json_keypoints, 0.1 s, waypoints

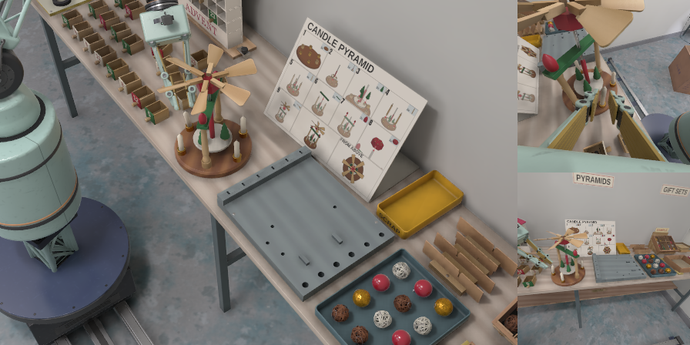R 317 -370 85, -46 -56 -68, -69 71 -12, 26. Base. Camera -647 -1267 1281, 54 37 -75, 56 -83 -1
{"arm": {"points": [372.9, -302.3, 167.3, 333.0, -386.2, 88.1, 301.5, -353.6, 82.6]}, "base": [0.0, 0.0, 0.000]}

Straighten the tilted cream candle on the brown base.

{"arm": {"points": [371.2, -303.5, 167.2, 332.0, -387.8, 87.9, 300.5, -355.2, 82.0]}, "base": [0.1, 0.1, 0.000]}
